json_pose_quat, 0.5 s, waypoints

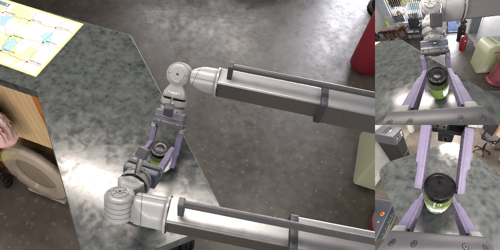R 884 94 1112, -5 71 -70, 100 8 1, 58. L 883 97 1176, 3 -90 -43, -100 -4 1, 49. Camera 637 576 2016, 20 -55 -81, -93 -36 2
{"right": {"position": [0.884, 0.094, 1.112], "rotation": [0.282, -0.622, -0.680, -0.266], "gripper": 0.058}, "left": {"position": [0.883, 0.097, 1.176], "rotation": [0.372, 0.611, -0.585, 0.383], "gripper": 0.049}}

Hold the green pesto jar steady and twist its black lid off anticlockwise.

{"right": {"position": [0.885, 0.093, 1.112], "rotation": [0.281, -0.632, -0.672, -0.264], "gripper": 0.049}, "left": {"position": [0.881, 0.097, 1.176], "rotation": [0.284, 0.716, -0.454, 0.448], "gripper": 0.039}}
